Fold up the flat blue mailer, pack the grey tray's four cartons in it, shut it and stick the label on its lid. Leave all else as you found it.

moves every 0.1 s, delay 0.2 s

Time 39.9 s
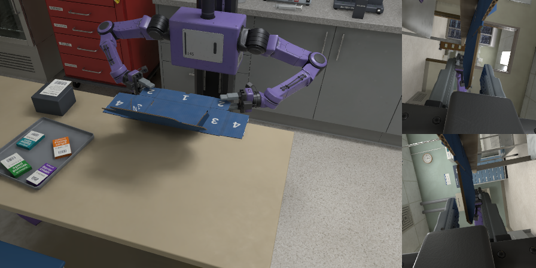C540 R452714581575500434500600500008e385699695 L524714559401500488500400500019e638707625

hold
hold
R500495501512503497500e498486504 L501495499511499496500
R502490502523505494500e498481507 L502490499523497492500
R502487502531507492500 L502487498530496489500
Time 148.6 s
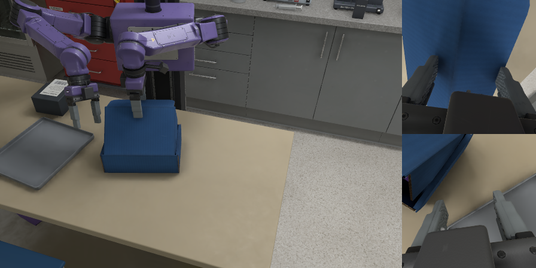C540 R411685482516593467448480417066e349627564 L453672491500600504501496600083e515629545

R518513489512459490510e525530467
R521516492509469492500
R522518495505482495500
R517518498
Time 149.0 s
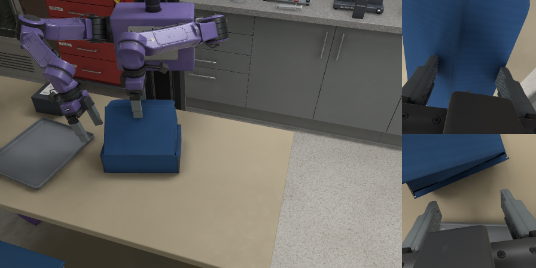C540 R417690478536593496493499400085e356638553 L453672491500600504501496600083e515629544

R510517500
R503512500
hold
L500500500
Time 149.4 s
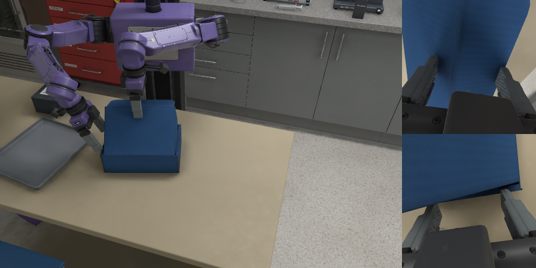C540 R422695477538592500499500400085e360640550 L453672491500600504501496600083e515629544

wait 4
L500501499
hold
hold
L500508495492500500500
L501515491485500500496
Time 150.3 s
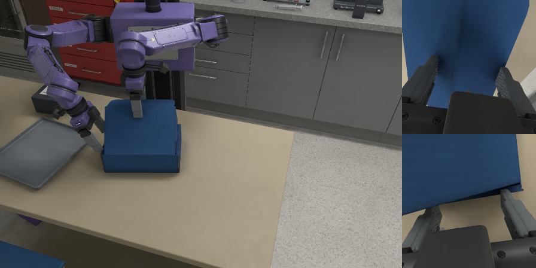C540 R422695477539592500499500400085e360641550 L453672491500600504501496600083e515629544

L501520486480500500500
L501520483482500500489e518506499
L500520483483500500500
L500519487485500500484
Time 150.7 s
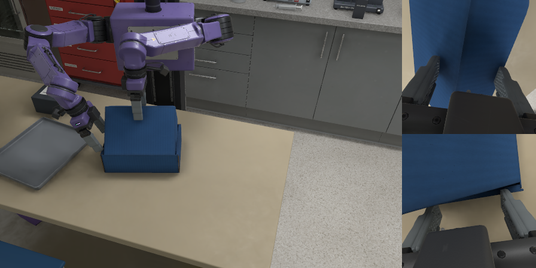C540 R422695477539592500499500400085e360641550 L454677487500599483501517599069e522629545

L500518495483500500500
L500518504483500500497
L501519509482500500500
L501518513486500500496e514498503
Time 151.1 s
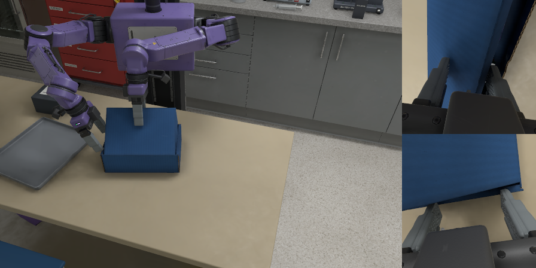C540 R422695477539592500499500400085e360641550 L454683485500594466501534594051e527629545

L500512514499500500500e506501500
L500506514514500500511e497504497
L500502513524500500500e491505496
L500502512526500500513e487507495
